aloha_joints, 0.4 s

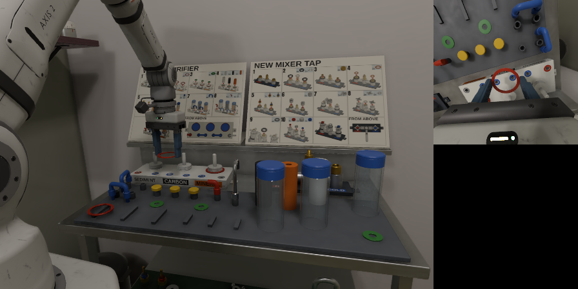R joints -8 37 94 0 49 15, 627 80 112, -1 0 -100, 12 99 0, 61. Torso joints 508. Camera -92 -338 343, 91 33 -25, 33 -94 -4
[-0.140, 0.650, 1.649, 0.004, 0.850, 0.262, 0.55, 0.508]

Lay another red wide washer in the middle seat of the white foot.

[-0.114, 0.828, 1.300, 0.003, 1.012, 0.037, 0.50, 0.508]
